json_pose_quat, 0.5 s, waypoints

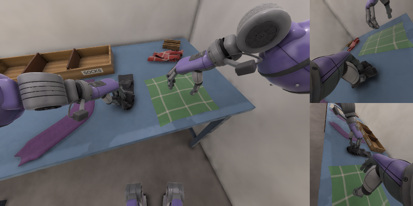R 457 -97 103, 0 0 -100, 43 90 0, 62, tips 15 9 124, 21 86 125, 4 86 125, -13 86 121. L 453 146 35, 16 -11 -98, -81 55 -19, 3, tips 16 -40 123, 21 -59 125, 4 -59 124, -13 -55 122. Base. Head 0 54. Camera 196 0 373, 59 0 -81, 0 -100 0
{"right": {"position": [0.457, -0.097, 0.103], "rotation": [0.001, -0.219, -0.976, 0.000], "gripper": 0.062, "thumb": [0.015, 0.009, 0.124], "index": [0.021, 0.086, 0.125], "middle": [0.004, 0.086, 0.125], "ring": [-0.013, 0.086, 0.121]}, "left": {"position": [0.453, 0.146, 0.035], "rotation": [0.044, -0.466, 0.879, -0.084], "gripper": 0.003, "thumb": [0.016, -0.040, 0.123], "index": [0.021, -0.059, 0.125], "middle": [0.004, -0.059, 0.124], "ring": [-0.013, -0.055, 0.122]}, "base": [0.000, 0.000, 0.000], "head": [-0.001, 0.943]}

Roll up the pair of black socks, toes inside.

{"right": {"position": [0.458, -0.097, 0.103], "rotation": [0.001, -0.218, -0.976, -0.001], "gripper": 0.063, "thumb": [0.015, 0.008, 0.124], "index": [0.020, 0.086, 0.125], "ring": [-0.013, 0.087, 0.121]}, "left": {"position": [0.469, 0.141, 0.059], "rotation": [-0.026, -0.533, 0.845, 0.036], "gripper": 0.000, "thumb": [0.017, -0.052, 0.118], "index": [0.021, -0.051, 0.122], "middle": [0.004, -0.056, 0.123]}, "head": [-0.002, 0.942]}
